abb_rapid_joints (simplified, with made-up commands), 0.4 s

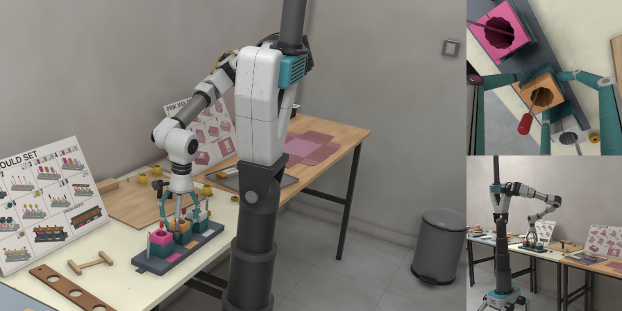R joints 68 47 -112 116 -125 65 -34, 299 -160 848, 1 -2 -100, 40 -92 2, 50, tips 0 -32 197, 23 15 196, -28 20 198. Torso joints 541. Base. Camera -387 1265 1705, 32 -88 -35, -92 -38 9
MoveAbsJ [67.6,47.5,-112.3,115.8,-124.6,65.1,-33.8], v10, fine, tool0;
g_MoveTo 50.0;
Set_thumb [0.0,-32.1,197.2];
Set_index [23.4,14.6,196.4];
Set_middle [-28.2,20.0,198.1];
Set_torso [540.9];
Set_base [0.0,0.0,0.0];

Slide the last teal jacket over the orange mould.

MoveAbsJ [66.7,47.1,-112.7,115.0,-125.3,64.4,-33.7], v20, fine, tool0;
g_MoveTo 33.1;
Set_thumb [0.0,-2.7,188.5];
Set_index [-9.8,-5.6,183.2];
Set_middle [10.5,-3.9,183.9];
